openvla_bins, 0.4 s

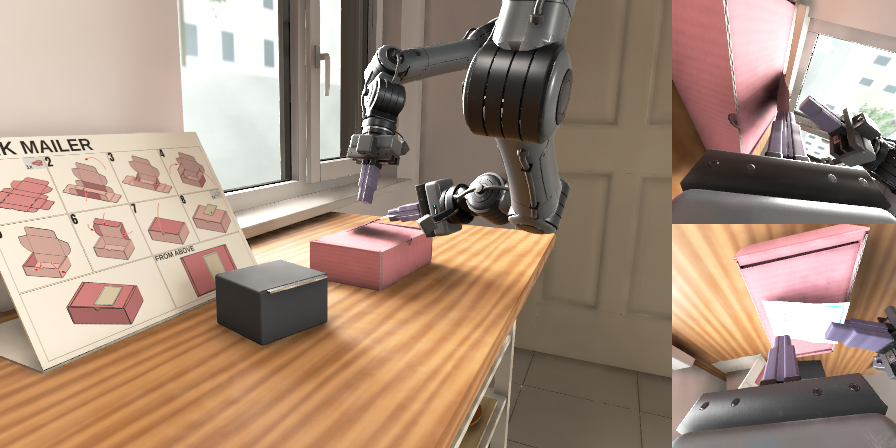R 59 -54 1051, -20 97 -13, 85 10 -52, 0. L 118 -19 1009, -66 10 74, -22 -97 -6, 0. Base. Camera 1034, 0 -98 -20

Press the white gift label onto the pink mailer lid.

124 164 131 128 128 128 0 132 143 128 125 129 120 1 128 128 128
